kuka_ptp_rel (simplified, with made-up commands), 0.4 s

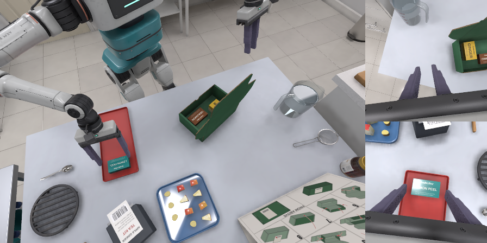R joints 101 79 -119 115 -118 63 71, 455 -430 829, 34 -16 -93, -44 -90 0, 103. L joints 121 52 -117 102 -84 74 48, 529 280 987, 28 1 -96, 1 -100 0, 30. Torso joints 333. Base. Camera 800 -339 1496, -36 29 -88, 68 73 -4

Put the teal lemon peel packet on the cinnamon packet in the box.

R: PTP_REL {A1 -4.41, A2 -2.92, A3 -1.64, A4 -3.94, A5 -2.89, A6 -5.44, A7 2.36}
L: PTP_REL {A1 -0.03, A2 0.03, A3 -0.03, A4 0.07, A5 -0.06, A6 -0.06, A7 0.05}
